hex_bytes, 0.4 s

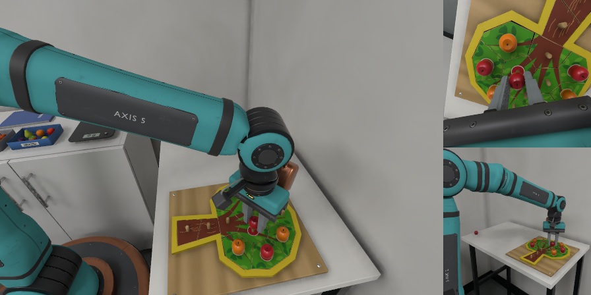R 57 428 288, 0 100 0, -74 0 68, 26. Base. Camera 483, -2 60 80, 100 4 0

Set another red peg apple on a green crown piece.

80481B812800800800FF2800800800
